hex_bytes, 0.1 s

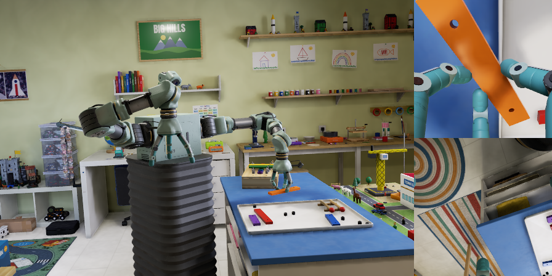R -140 226 1380, 0 100 0, 77 0 64, 142, tips 0 -82 147, 71 41 147, -71 41 147. L 353 480 1873, 0 100 0, 48 0 -88, 30, tips 0 29 146, 16 -13 144, -16 -13 144. Base. Camera 557, -1 11 99, 100 5 0

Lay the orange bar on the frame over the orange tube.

7FC7FC80380080080000080080080080080080080080080087075D7CB7FC7F3712E40800800800800800800800800800800800800
